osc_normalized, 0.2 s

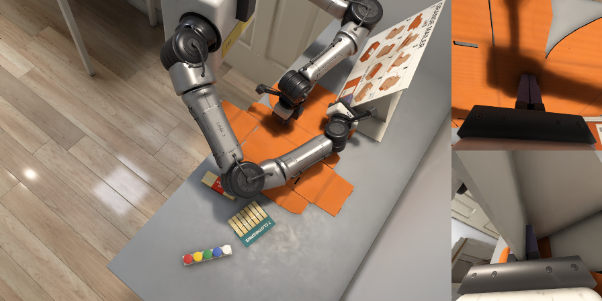R 494 37 926, -5 99 -14, 87 -3 -50, 3. L 334 -104 876, 1 1 -100, 20 98 1, 0. Base. Camera 428 -807 1893, -18 44 -88, 88 47 6

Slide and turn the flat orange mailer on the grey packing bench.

[0.000, 0.000, 0.000, 0.000, 0.000, 0.000, 1.00, 0.000, 0.000, 0.000, 0.000, 0.000, 0.000, 0.89, 0.000, 0.000, 0.000]
